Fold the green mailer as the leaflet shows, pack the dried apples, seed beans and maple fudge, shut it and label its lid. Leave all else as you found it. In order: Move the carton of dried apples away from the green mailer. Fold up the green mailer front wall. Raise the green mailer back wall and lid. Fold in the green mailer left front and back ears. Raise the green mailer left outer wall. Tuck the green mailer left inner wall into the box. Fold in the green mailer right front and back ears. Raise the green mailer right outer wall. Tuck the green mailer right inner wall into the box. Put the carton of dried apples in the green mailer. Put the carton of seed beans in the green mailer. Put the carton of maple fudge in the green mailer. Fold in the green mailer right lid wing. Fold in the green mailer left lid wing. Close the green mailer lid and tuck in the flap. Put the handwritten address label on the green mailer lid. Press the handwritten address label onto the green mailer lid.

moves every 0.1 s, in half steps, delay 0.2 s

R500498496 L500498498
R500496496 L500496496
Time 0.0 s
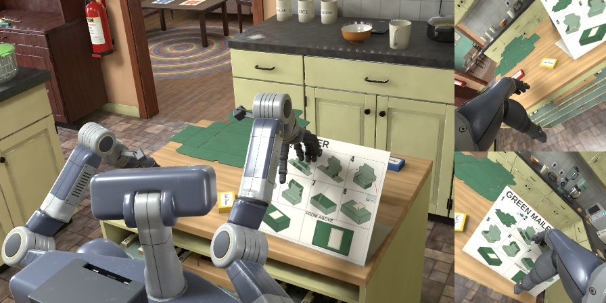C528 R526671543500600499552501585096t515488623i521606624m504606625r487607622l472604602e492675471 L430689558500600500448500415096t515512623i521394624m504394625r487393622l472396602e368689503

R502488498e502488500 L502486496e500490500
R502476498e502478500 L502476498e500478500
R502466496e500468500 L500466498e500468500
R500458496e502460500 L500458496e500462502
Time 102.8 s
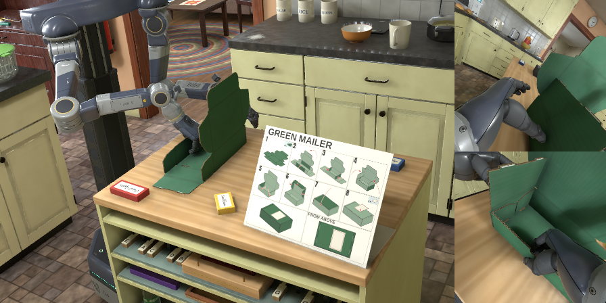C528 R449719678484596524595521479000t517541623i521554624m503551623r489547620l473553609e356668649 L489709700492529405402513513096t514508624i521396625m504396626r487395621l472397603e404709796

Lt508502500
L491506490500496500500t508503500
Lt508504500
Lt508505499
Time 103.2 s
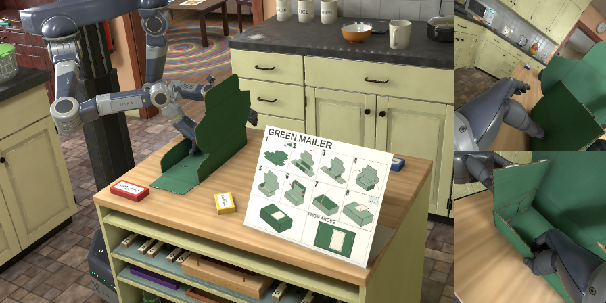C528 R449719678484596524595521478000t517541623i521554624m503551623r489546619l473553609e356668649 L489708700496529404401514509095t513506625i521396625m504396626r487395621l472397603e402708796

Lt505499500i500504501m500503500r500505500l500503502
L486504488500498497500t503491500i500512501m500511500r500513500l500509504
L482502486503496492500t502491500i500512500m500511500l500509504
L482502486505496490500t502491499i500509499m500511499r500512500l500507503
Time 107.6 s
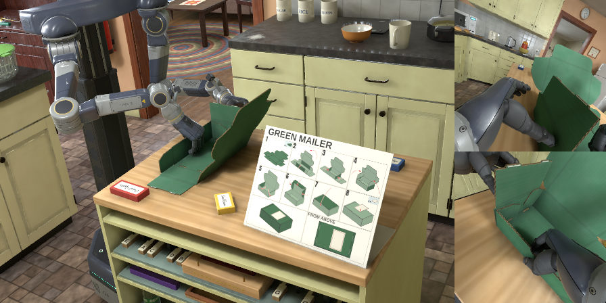C528 R448719678484596525595521478000t518541623i521555624m503550623r489545619l473553609e356668649 L490708699490543410406524523096t529519620i521399626m504399625r487398622l473403606e408709795

L517506504499504514500t496492502
L515506505499506514500t494495502
L514506503499506514500t491497501
L514506503499506514500t491498501
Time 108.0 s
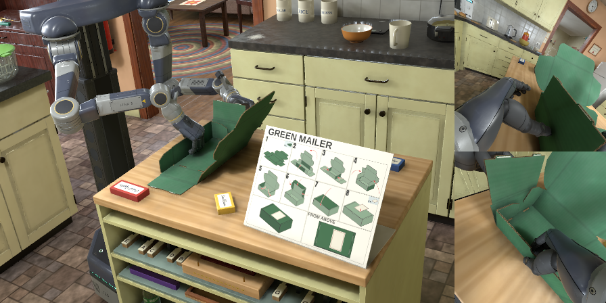C528 R449719678484596525595521478000t518541623i521555624m503550623r489545619l473553609e356668649 L493709700481541411404513526093t527507624i521399626m504399625r487398622l472403606e415709796

L508506503501504510500t491499500
Lt494500500
hold
Lt498501499
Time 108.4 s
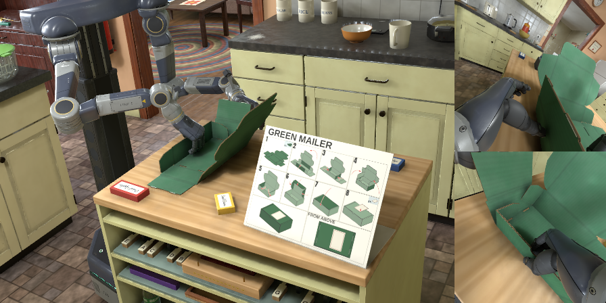C528 R449719678484596525595521478000t518541623i521555624m503550623r489545619l473553609e356668649 L495710700474539412405505530091t515505625i521399626m504399625r487398622l472402606e420709796

Lt500502499
L501500499
L509502486497510503500t501502500
L517504474494522508500t502502500
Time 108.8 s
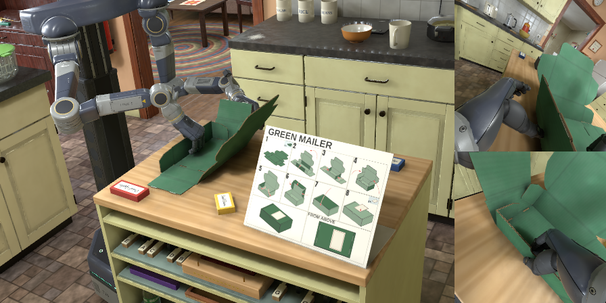C528 R449719678484596525595521478000t518541623i521555624m503550623r489545619l473553609e356668649 L495710700475539412405505530092t512505624i521399626m504399625r487398622l472402606e420709796

L526504469494528511500t503501500
R499514511 L526504466495528510500
L533502459497528508500t503499500
L539500454498530507500t503499501
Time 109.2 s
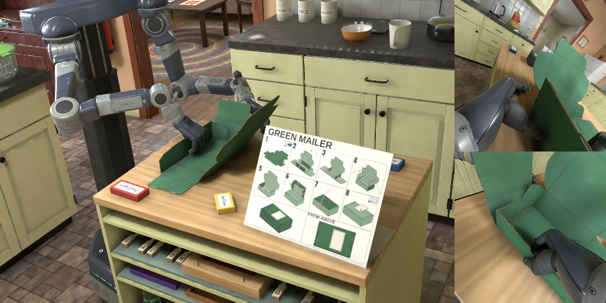C528 R449719678484596525595521478000t518541623i521555624m503550623r489545619l473553609e356668650 L499710694458534416411501545095t513509624i521399626m504399625r487398622l472402606e433707796

L532498455497532506500t503498501
L514498462496534504500t503498501
L500498473497534503500t503497501
L489498483497530503500t502497501
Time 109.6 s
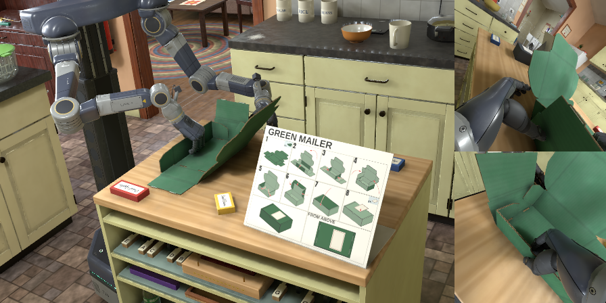C528 R449719678484596525595521478000t518541623i521555624m503550623r489545619l473553609e356668650 L504710685437530428425498566096t515510624i521399626m504399625r487398622l472402606e454698789

L483496494499522501500t502497501
L477498505500516500500t502497501
L465502515499510501500
L456506523496502501500t500496501m500501500r500505500l500501500e470532533
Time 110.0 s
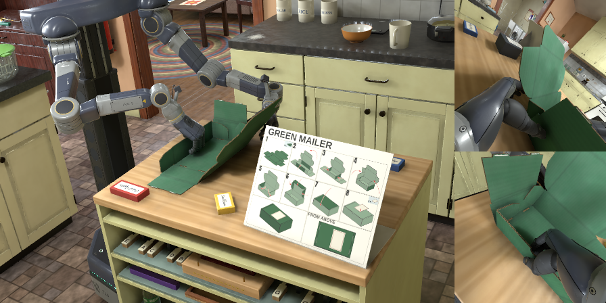C528 R449719678484596525595521479000t518541623i521555624m503550623r489545619l473553609e356668649 L500709683422528444441499581093t516507625i521399626m504399625r487398622l472402606e464689780

L452504530493496498500t499489502i500504501m500504500
L453500532490492495500t499484502i500507501m500505500
L461498522488490492500t500485502i500507502
L470498514489490491500t501492500m500503500r500502500l499498499
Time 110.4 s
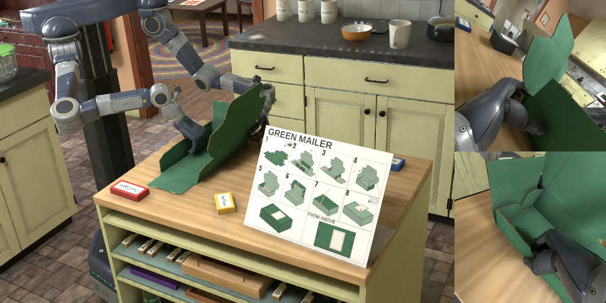C528 R449719678484596525595521479000t518541623i521555624m503550623r489545619l473553609e356668649 L491710688423526441440504580080t515497627i521401626m504403625r487403622l473406607e455697788

L480500505493490495500t501501499i500503501
L482504492497490500500t501507499i500502500m500501500r500502500
L484504488500492500500t501509499m500499500l499498499
Lt502507499i500500499m500499500r500502500
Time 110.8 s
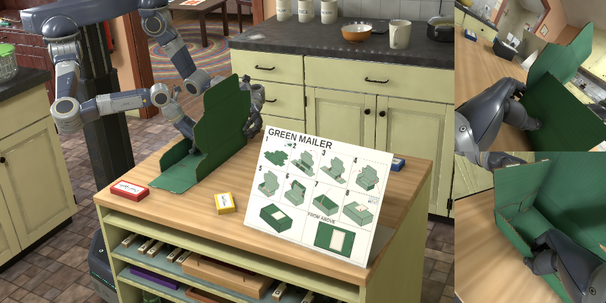C528 R449719678484596525595522479000t518541623i521554624m503550623r489545619l473553609e356668649 L489709690430525434434510574073t513491626i521403627m504405625r487405622l473407608e447702791

Lt502505499i500499499
Lt503505499l499497499
Li500498499
L481504488t503503500m500499500
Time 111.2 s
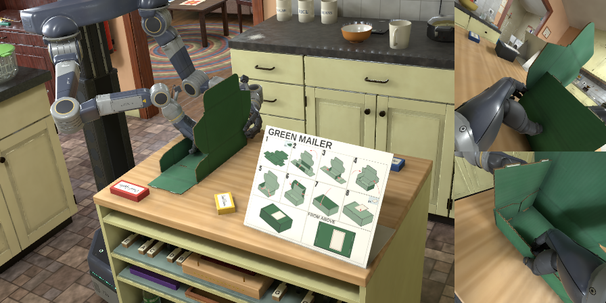C528 R449719678484596525595522479000t518541623i521555624m503550623r489545619l473553609e356668649 L489709690431526432433510573080t512498625i520403627m504404625r488406622l473408608e446702791

L477504483500500500500t503503500
L475504482i501498499
hold
L477506486
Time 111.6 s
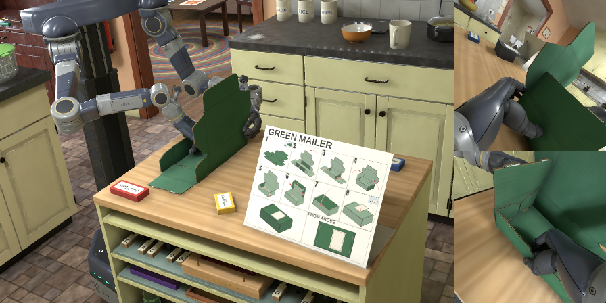C528 R449719678484596524595522478000t518541623i521554624m503550623r489545619l473553609e356668649 L488709689431526432432511573085t511503624i520403627m504403625r488407622l472405607e445703791

hold
L479506489500496500500
L483506494500482500500t505500501i500497499m500498500r500498500l500498499
L487506501501466499500t505503500i500495498m500495500r500493500l500495497
L487506506500456497500t505505500i500494498m500493500r500490500l500492496
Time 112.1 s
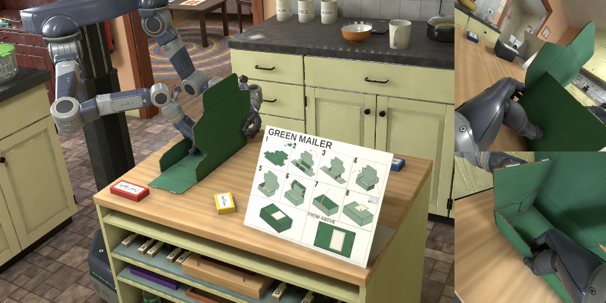C528 R449719678484596524595522479000t518541623i521554624m503550623r489545619l473553609e356668649 L488709689431526432432511573087t510504624i521403627m504403625r488407622l472405607e445703791

L485504508500452497500t505505500i500493498r500491500
L484504509500452497500t506505500
L484504509500452497500t508504500
L483504508501452499500t510504500
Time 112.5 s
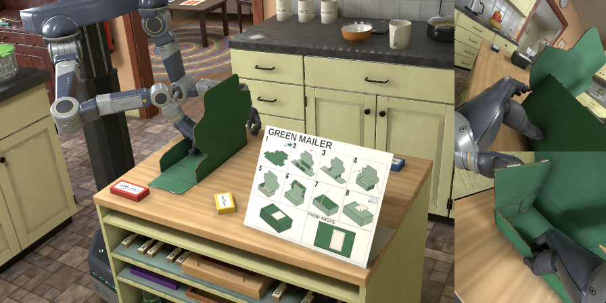C528 R449719678484596524595522478000t518541623i521554624m503550623r489545619l473553609e356668649 L490709692453528416415512552095t509508624i521400626m504397625r487397622l473399604e430708794

L481504506501456499500t510504499
L482504498499470499500t512505499
Lt513506499
Lt514506499
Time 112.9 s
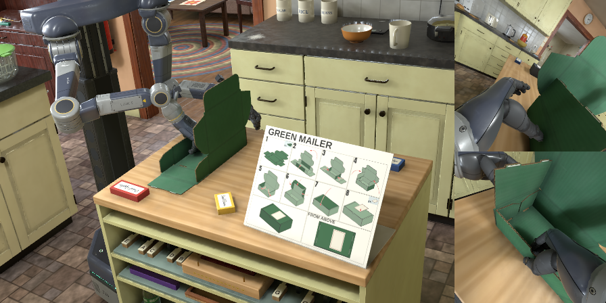C528 R449719678484596524595522478000t518541623i521554624m503550623r489545619l473553609e356668649 L491709697483530406403514522096t509508624i521396625m504396625r487395622l472397603e412709796

Lt515507499
L484506485t512500500i500503501m500503500r500503500l500502501
L480504483501498499500t507490501i500512501m500511500r500511500l500509504
L477500483502496493500t506490501m500512500r500511500l500510505
